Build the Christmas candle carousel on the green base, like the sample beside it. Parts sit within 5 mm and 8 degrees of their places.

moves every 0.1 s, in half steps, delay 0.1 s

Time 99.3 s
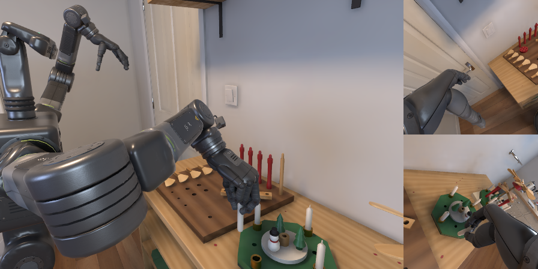C515 R519578361499600500588501453005t515535624i524555625m506555625r490542556l478542551e467533299 L405497506500600500414500448096t515512623i521394624m504394625r487393622l472396602e340507521

R521500440498502500500
R513500465
R505500486
hold
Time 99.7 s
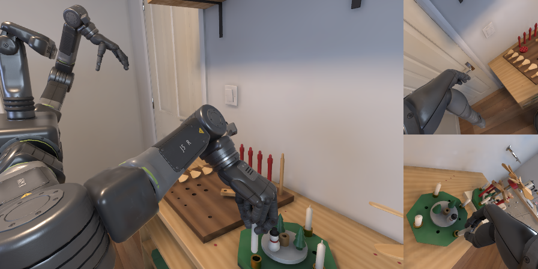C515 R523578347499600500588501452005t515535624i524555625m506555625r490542556l478542551e461541292 L405497506500600500414500448096t515512623i521394624m504394625r487393622l472396602e340508521

hold
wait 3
R500498502
R500498504
R500498504
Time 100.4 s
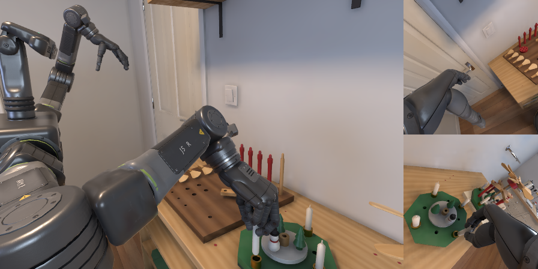C515 R523578347499600500588500452005t515535624i524555625m506555625r490542556l478542551e461541292 L405497506500600500414500448096t515512623i521394624m504394625r487393622l472396602e340508521

hold
R500498502
hold
R500500502502500500500
R502508502504498498500
R502514500
